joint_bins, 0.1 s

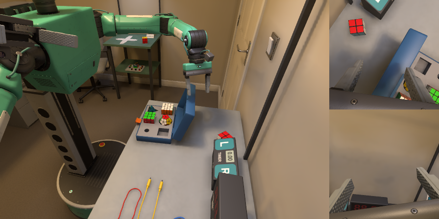R joints 32 60 32 142 -123 90 10, 439 -440 582, 100 -6 -7, -3 -93 36, 110. L joints 87 25 -84 89 -94 74 -1, 659 18 239, 16 -30 -94, -90 -43 -2, 72. Torso joints 648. Base. Camera 680 -664 660, -19 77 -61, 97 23 -1

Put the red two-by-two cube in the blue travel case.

128 128 128 128 128 128 128 255 126 122 130 114 125 121 129 168 128 128 128 128
